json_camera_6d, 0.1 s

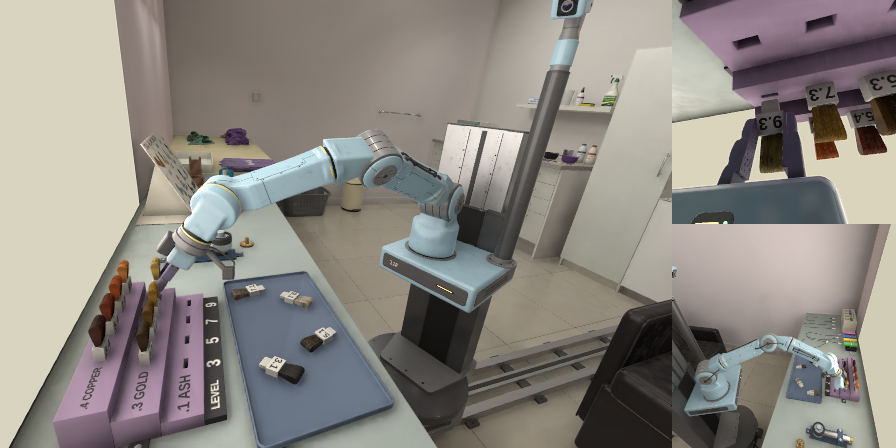R -333 112 617, -61 79 8, 36 37 -86, 28. Base. Camera 1215, 9 -93 -35
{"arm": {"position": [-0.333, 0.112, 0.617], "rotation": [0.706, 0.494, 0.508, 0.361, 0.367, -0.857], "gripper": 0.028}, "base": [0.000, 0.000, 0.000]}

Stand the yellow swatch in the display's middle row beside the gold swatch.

{"arm": {"position": [-0.333, 0.114, 0.618], "rotation": [0.705, 0.494, 0.509, 0.362, 0.367, -0.857], "gripper": 0.020}, "base": [0.000, 0.000, 0.000]}
